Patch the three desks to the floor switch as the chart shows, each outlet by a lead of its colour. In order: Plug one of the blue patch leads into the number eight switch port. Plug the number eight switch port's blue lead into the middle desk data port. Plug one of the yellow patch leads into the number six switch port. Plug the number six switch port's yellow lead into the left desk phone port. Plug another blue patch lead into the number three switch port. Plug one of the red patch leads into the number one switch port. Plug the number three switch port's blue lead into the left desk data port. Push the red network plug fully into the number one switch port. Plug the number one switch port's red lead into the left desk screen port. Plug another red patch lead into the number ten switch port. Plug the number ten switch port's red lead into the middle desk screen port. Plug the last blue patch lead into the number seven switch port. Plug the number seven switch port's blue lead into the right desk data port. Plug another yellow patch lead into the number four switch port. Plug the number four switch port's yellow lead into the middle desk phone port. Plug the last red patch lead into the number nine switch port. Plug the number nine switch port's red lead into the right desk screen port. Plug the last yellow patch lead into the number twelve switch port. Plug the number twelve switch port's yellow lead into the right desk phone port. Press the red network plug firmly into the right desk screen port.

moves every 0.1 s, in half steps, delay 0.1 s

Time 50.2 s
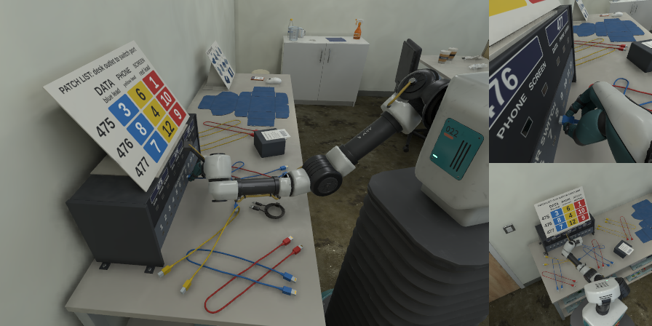C535 R453649438436576513521501598000t512538623i515560625m506545563r490543556l478542551e557625410

R477500495
R477502495t510525489i506469485
R477502495t509525488
R479500494
R482498495
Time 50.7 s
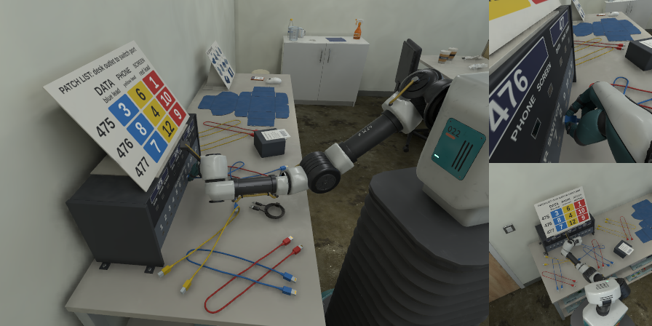C535 R451649438436576515524501597000t508541622i515562626m506545563r490543556l478542551e554622409

R489498497
R496500499501494502500
hold
R495498497
hold
